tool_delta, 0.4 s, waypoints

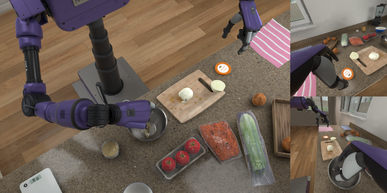R -105 1319 750, 1 88 48, 100 -1 0, 12, tips 29 55 196, 30 110 198, 11 76 130, -17 70 116, -37 68 104. L 436 1311 1164, -37 91 -20, -47 0 88, 78, tips 27 -10 218, 26 -153 219, 11 -76 130, -17 -70 116, -37 -69 104. Camera 2400, -5 85 53, 100 6 0

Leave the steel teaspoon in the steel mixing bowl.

R527429459501501500516t500490502i498510501m500500499r500500500l500501499 L500500500500500500501t500500500i500500500m500500500r500500500l500500500
